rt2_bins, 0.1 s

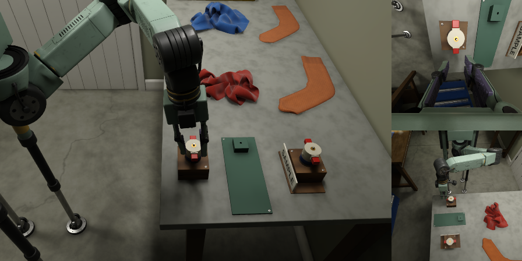R 658 -146 150, 14 -4 -99, 99 1 14, 34. Base. Camera 621 -600 683, 6 68 -73, 100 -5 4

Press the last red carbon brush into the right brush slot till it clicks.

0 124 127 135 124 115 128 149 128 128 128
